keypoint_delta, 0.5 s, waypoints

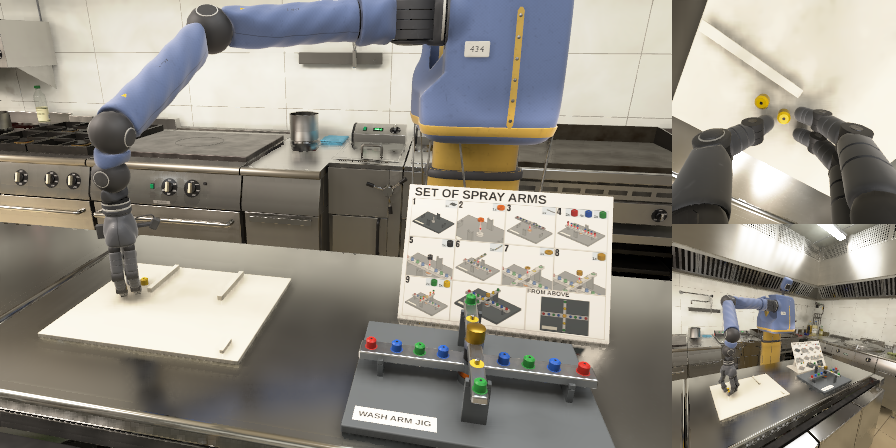R -489 532 998, 0 100 0, 31 0 -95, 25, tips 0 -25 177, 15 23 178, -15 23 178. Base. Camera 565, 0 36 93, 100 0 0

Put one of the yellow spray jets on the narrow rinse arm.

R500500500505500485495500516t500509500i500493500m500490500 B500500500
